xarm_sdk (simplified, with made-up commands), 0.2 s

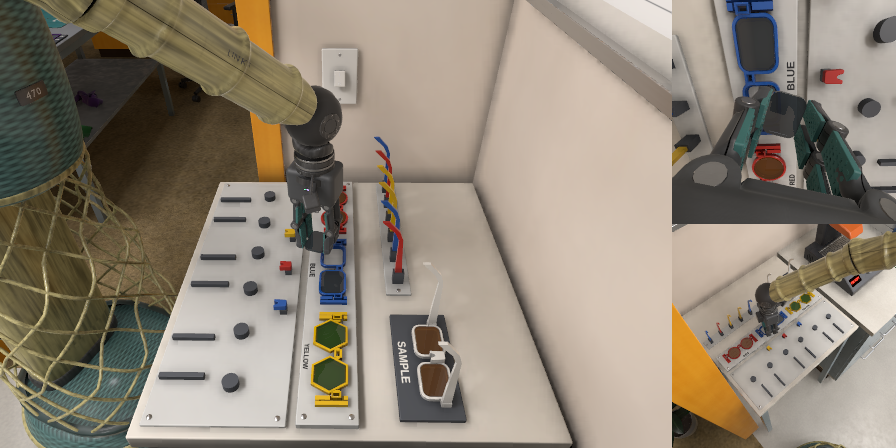R 750 10 60, 0 0 -100, -100 -1 0, 37. Base. Camera 990 -554 592, -26 72 -64, 94 34 0
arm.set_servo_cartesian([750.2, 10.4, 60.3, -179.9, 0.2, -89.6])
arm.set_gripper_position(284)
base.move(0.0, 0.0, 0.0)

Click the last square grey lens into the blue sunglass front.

arm.set_servo_cartesian([763.6, 14.5, 60.1, -179.9, 0.2, -80.1])
arm.set_gripper_position(248)
